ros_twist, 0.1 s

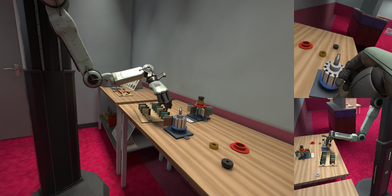R 466 444 127, 30 21 -93, 81 -57 13, 14, tips 20 39 148, 31 72 150, 9 73 149, -13 48 79. Base. Camera 923 -235 372, -66 71 -24, 73 69 6

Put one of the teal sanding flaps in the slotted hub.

twist: {linear: {x: -0.145, y: 0.165, z: -0.033}, angular: {x: -0.06, y: -0.05, z: 0.18}}
gripper: {position: 0.014}
thumb: {thumb_x: 0.000, thumb_y: 0.000, thumb_z: 0.000}
index: {index_x: 0.000, index_y: 0.000, index_z: 0.000}
middle: {middle_x: 0.000, middle_y: 0.000, middle_z: 0.000}
ring: {ring_x: 0.000, ring_y: 0.000, ring_z: 0.000}
cmd_vel: {linear: {x: 0.000, y: 0.000}, angular: {z: 0.00}}
